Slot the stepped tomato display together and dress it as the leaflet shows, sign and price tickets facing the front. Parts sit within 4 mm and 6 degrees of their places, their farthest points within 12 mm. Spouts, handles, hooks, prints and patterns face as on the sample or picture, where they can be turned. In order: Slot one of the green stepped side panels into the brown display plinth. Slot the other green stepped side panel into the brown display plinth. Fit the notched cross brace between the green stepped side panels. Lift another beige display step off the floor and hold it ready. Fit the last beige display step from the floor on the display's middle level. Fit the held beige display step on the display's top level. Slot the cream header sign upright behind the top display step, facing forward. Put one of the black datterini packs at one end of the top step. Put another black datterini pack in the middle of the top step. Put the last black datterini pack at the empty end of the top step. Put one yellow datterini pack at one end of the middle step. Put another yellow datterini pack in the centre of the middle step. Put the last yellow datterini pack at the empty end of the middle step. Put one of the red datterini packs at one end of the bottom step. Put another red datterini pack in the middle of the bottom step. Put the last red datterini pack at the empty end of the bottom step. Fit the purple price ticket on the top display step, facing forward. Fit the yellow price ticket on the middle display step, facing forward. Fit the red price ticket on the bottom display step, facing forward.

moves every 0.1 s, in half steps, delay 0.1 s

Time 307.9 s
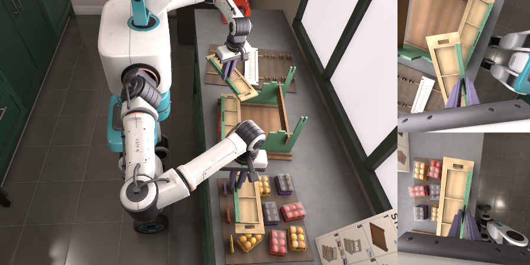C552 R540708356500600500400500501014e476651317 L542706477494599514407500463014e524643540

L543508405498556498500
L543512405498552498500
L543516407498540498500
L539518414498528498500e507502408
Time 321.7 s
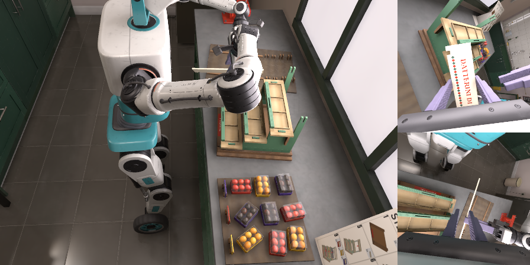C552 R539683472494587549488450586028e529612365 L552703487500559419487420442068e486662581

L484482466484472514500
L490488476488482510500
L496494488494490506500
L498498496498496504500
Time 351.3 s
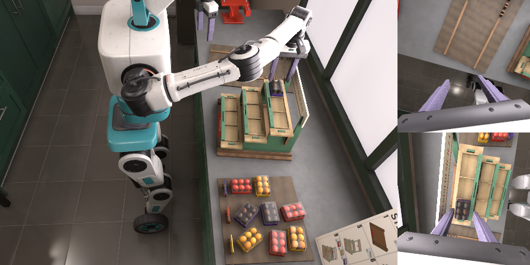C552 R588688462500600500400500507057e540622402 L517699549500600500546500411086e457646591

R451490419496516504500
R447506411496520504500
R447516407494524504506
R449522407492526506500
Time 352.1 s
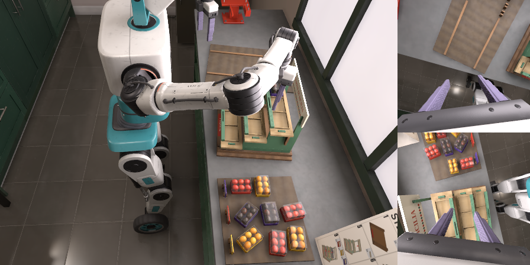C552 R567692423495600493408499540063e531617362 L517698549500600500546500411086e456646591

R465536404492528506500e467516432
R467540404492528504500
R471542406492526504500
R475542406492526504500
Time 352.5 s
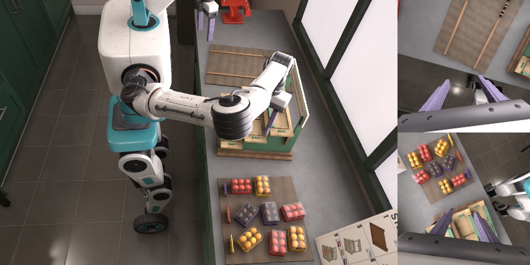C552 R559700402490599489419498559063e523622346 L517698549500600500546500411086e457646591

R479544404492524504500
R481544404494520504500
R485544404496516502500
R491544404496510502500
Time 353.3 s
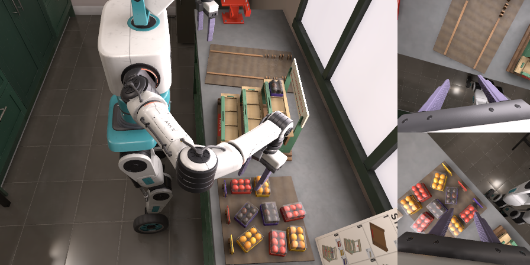C552 R553720359484598487432499574063e503639325 L517698549500600500546500411086e456646591

R505530434
R503520456
R504512476
R502506488
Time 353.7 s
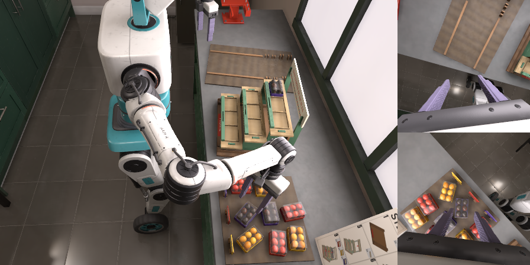C552 R554726346484598487432499574063e499642323 L517698549500600500546500411086e457646591

hold
hold
hold
hold
R498504498500496500500
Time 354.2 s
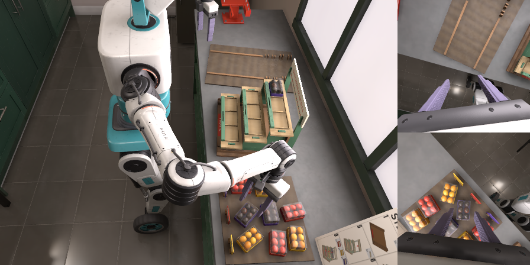C552 R554726345484598486432500574063e499642323 L517698549500600500546500411086e457646591

R494512496500490500500
R492530494500490500500
R494546494500490500500
R498550496
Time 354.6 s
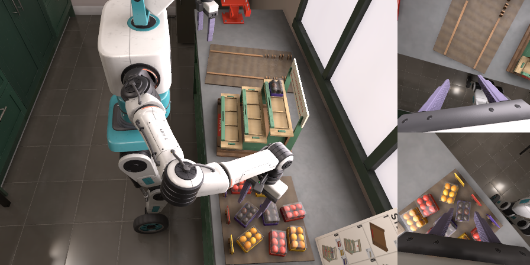C552 R553731345485598485428500569063e499644323 L517698549500600500546500411086e457646591

R500544500500498498497
R500530500500500498496
R500516500
R500506500
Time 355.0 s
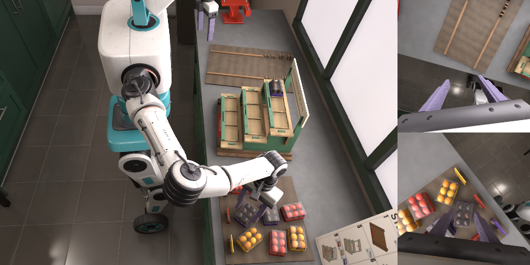C552 R553739344486598485427500568059e500645324 L517698549500600501546500411086e457646591

R500502500500500500497
hold
R500500500500500500497
hold
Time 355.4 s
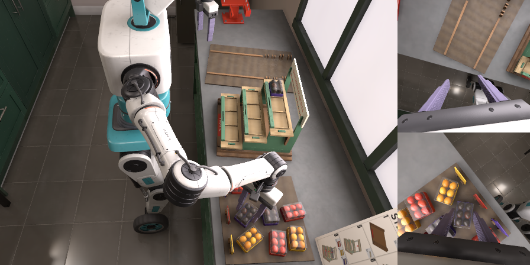C552 R553740344486598485427500568053e500645324 L517698549500600500546500411086e457646591

R500500500500500500497
hold
R500500500500500500497
hold
hold
R500500500500500500496
R500500500500500500508
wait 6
R500492500
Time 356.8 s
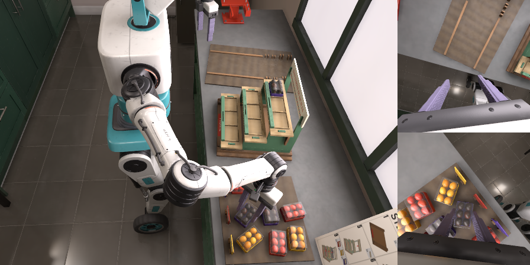C552 R553740344486598485427500568050e500645324 L517698549500600500546500411086e457646591

R500482502
R502462506500504500500
R504442512500508500500
R510426528500518502500
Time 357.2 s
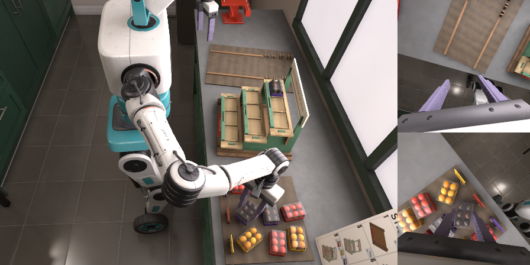C552 R553732346486598485429500570050e499644323 L517698549500600501546500411086e457646591

R515422546500532502500
R521428566500546500500
R527438582500556500500
R531444590500562500500
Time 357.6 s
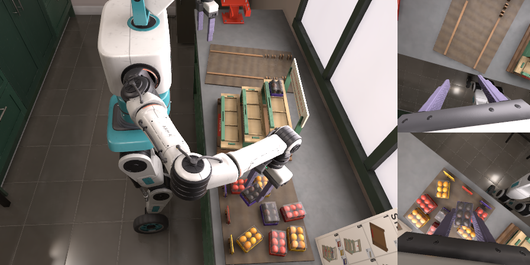C552 R558716359482598491455500589050e506639328 L517698549500600501546500411086e457646591

R531448594500564500500
R531450596500566500500
R533450598500566500500
R533450598500566500500e541468546
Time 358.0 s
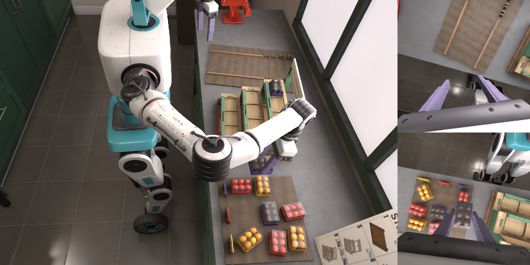C552 R565704381479598500504500600050e518634337 L517698549500600501546501411086e457646591

R533452596500566500500e535466546
R535456596500568498500
R535462598500568500500
R537472602502568500500
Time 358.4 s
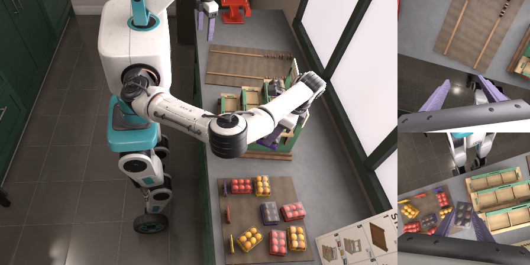C552 R573695402482598510553501585050e526627348 L517698549500600501546501411086e457646591

R537482602502570498500
R537492602500572498500
R539498602500572500500
R541504602500572500500
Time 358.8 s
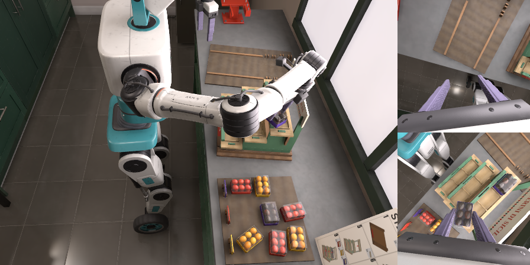C552 R581692425490598518589501545050e533624362 L517698549500600501546501411086e457646591

R539506598500570498500e523484568
R533508584502560498500e517486560
R525510564502548498500
R516512538502530500500
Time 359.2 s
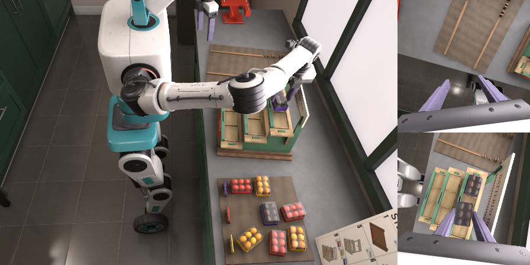C552 R588694444500598520600500501050e538622375 L517698549500600501546500411086e457646591

R508510518500514500500
R502506506500506500500
hold
hold
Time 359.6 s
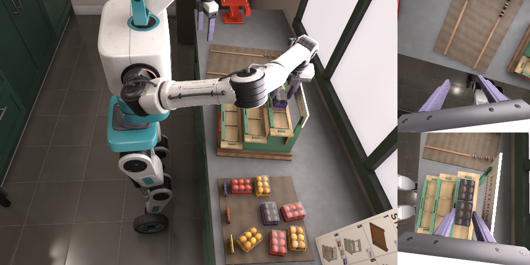C552 R590696446501598521600500494050e538622377 L517698549500600501546500411086e457646591

hold
hold
R500508500
R502518500
R502524500
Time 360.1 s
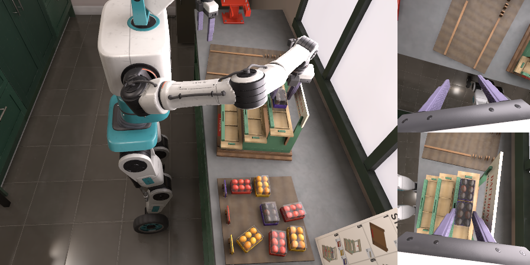C552 R590698446501598521600500494050e538623377 L517698549500600500546500411086e457646591

R502522502
R500516502
R500512500
hold
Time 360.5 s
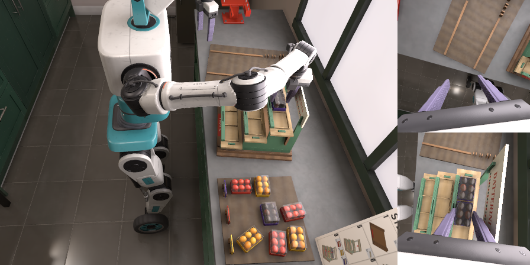C552 R590702446501598521600500494050e539625378 L517698549500600500546500411086e457646591

hold
R500502500500500500510
R500502500500500500507
hold
hold
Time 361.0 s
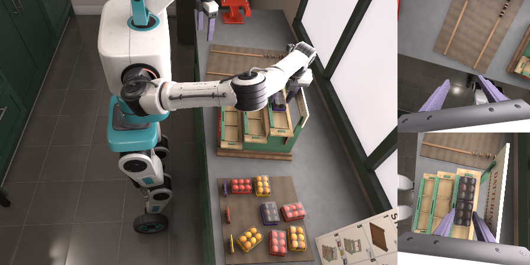C552 R590702446501598521600500494060e539625378 L517698549500600500546500411086e457646591

hold
hold
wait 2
R500486500
R500470500
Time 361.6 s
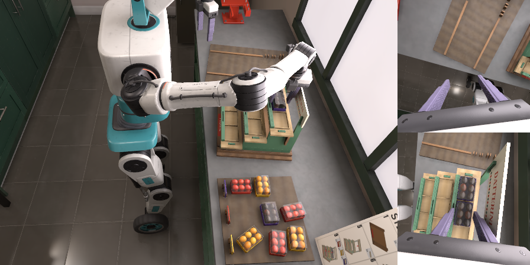C552 R590702446501598520600500494057e539624378 L517698549500600501546500411086e457646591

R500448498
R498432492
R494432476498500500500
R485444456496498500500
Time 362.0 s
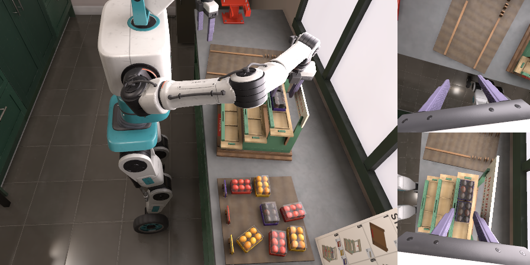C552 R590689445501598520600500494057e537619376 L517698549500600500546500411086e457646591

R475472432496496500500
R471498414496496500506
R471520404494498500500
R471532402494498500500
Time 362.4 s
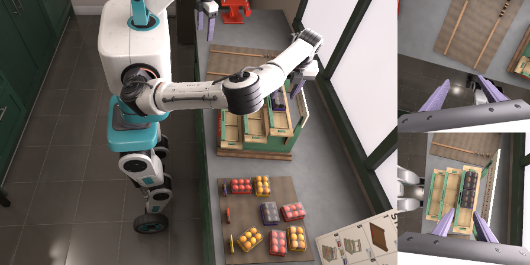C552 R584685429502598517600499497057e530617361 L517698549500600500546500411086e456646591

R473542402494496502500e465514432
R475544402494496502500
R479544402494496500500
R481544402492496500500
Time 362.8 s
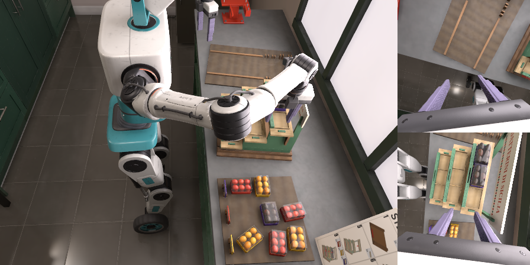C552 R578694407501599514600499499063e522621345 L517698549500600500546500411086e457646591

R483546402492496502500
R485546402494496502500
R487546402494498500500
R489548402492498500500
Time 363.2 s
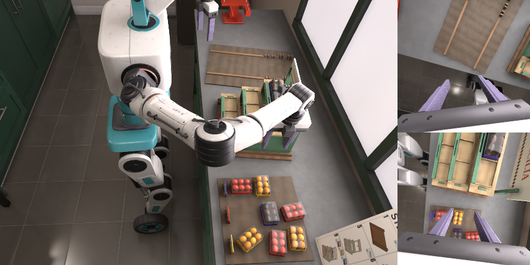C552 R575704385500600509600499502063e513629334 L517698549500600500546500411086e457646591

R495550402492496500500
R497550402494496500500
R499552404494498500500e472538474
R501552406494498500500e480542480
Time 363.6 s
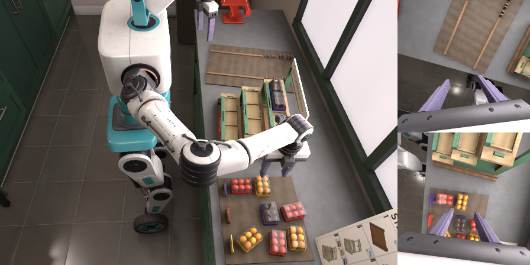C552 R573715363500600505600500505063e506636328 L517698549500600500546500411086e457646591

R503550416494496500500e486526488
R503542430494498500500
R503526452
R502516470
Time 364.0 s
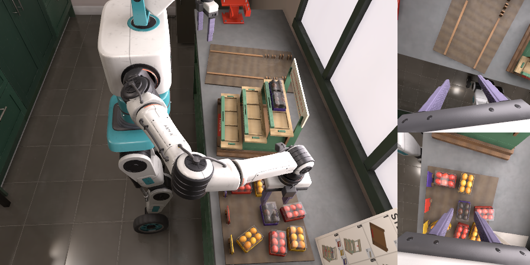C552 R574725346499600501600501506063e504641326 L517698549500600500546500411086e457646591

R502508486498498498500
hold
hold
hold
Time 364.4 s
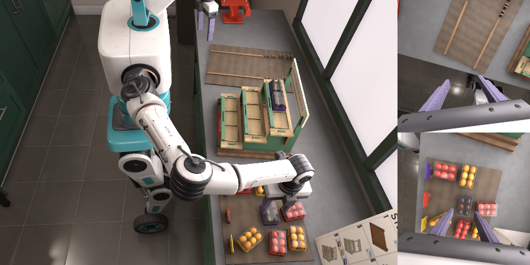C552 R574727343500600500600500507063e503641326 L517698549500600500546500411086e457646591

hold
R500510502
R500522502500502500500
R500536500
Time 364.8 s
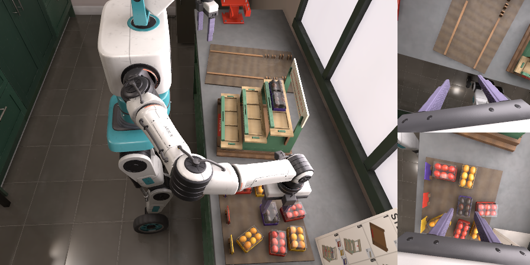C552 R574729344500600500600500507063e504642326 L517698549500600500546500411086e457646591

R500548500
R500548500
R502538500500500500497
R502524500500500500496
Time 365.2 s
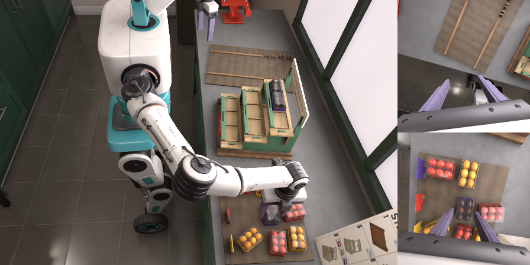C552 R574739344500600500600500506063e506644327 L517698549500600501546500411086e457646591

R500512500
hold
R500502500
R500502500500500500497
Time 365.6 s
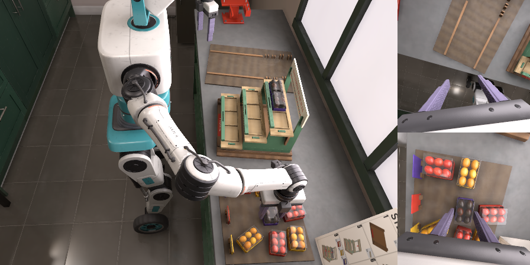C552 R574741344500600500600500506059e507644327 L517698549500600501546500411086e457646591

R500500500
R500498500500500500497
hold
R500500500500500500497
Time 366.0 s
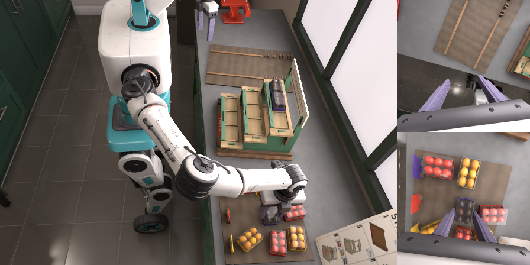C552 R574740344500600500600500506053e507644327 L517698549500600500546500411086e457646591

hold
R500500500500500500497
hold
hold
R500500500500500500496
R500500500500500500508
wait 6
R500494500
R500482500
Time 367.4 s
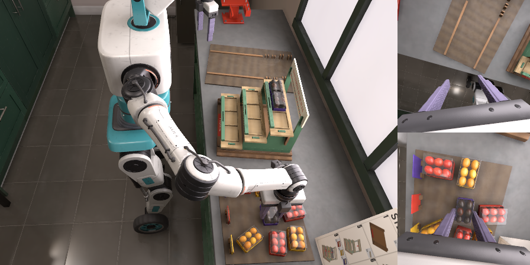C552 R574740344500600500600500506050e507644327 L517698549500600501546500411086e457646591

R500462506
R498444514
R498430532500502500500
R497424552
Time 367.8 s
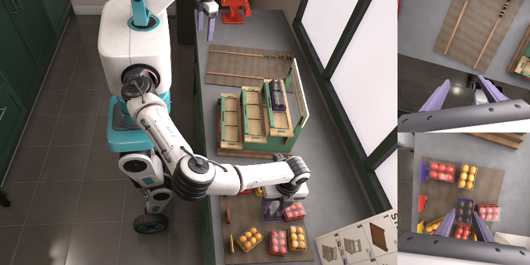C552 R574729347500600500600500506050e504642326 L517698549500600501546500411086e457646591

R495428570500502500500e508470508
R497434584500504502500
R501438590500504502500
R503440592502504500500
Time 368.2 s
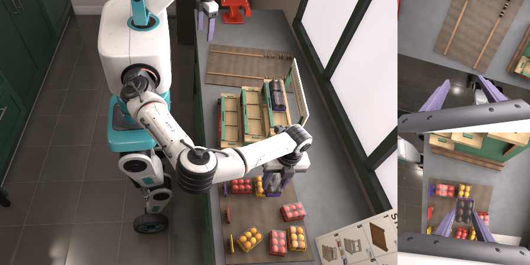C552 R574713365500600499600500503050e508635329 L517698549500600501546500411086e457646591

R507442592502504500500
R511442594500504502500
R515446594500504502500
R519450594500504500500
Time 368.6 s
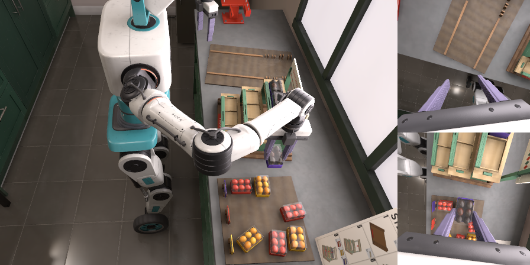C552 R576701386500600499600500500050e518629339 L517698549500600501546501411086e457646591

R523458596e547466563
R527468598502504500500e547468571
R533484600502506500500
R535496598
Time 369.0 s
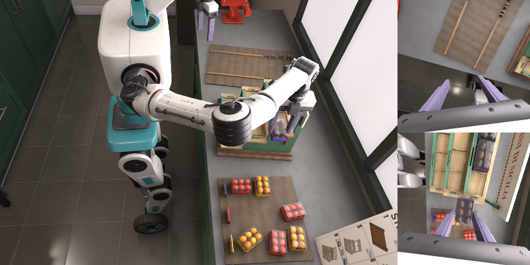C552 R582694407499600499600501496050e529622355 L517698549500600501546501411086e457646591

R533504586500502498500
R529510568500502498500
R518512542
R510510522502502498500
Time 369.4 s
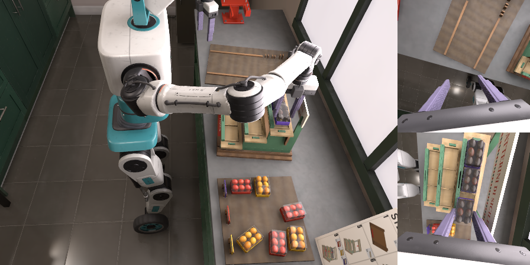C552 R588695423499600499600501495050e536623369 L517699549500600501546500411086e457646591

R504506508
hold
hold
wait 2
R500508500
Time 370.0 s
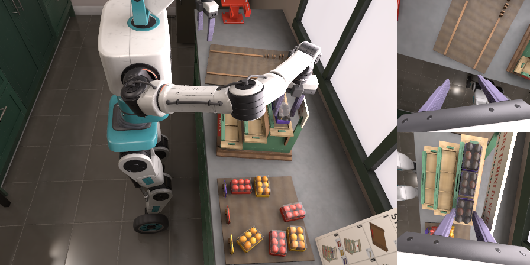C552 R588696424500600500600500494050e536624369 L517698549500600500546500411086e457646591

R500516500
R500524500
R502524500
R500518500
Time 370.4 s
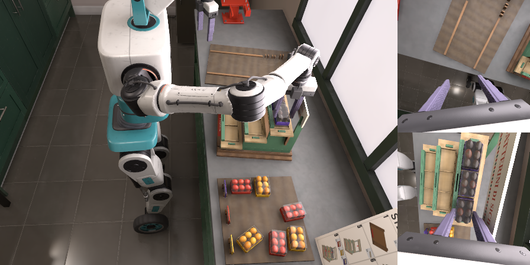C552 R588700424500600500600500494050e537626369 L517698549500600500546500411086e457646591

R500512500
hold
hold
hold
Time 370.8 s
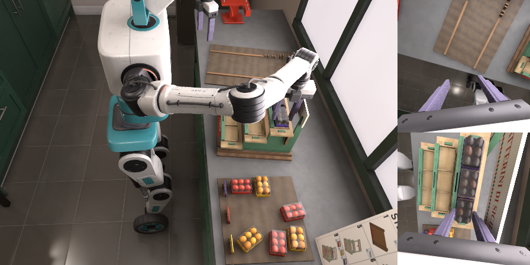C552 R589702424500600500600500494050e537626369 L517698549500600500546500411086e457646591

R500502500500500500510
R500502500500500500507
hold
hold
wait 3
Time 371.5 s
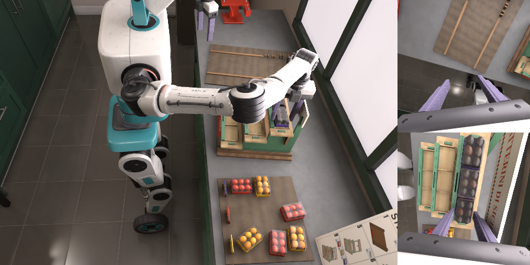C552 R589703424500600500600500494057e537626369 L517698549500600500546500411086e457646591

hold
R502486500
R502470500
R500446502
R500424500
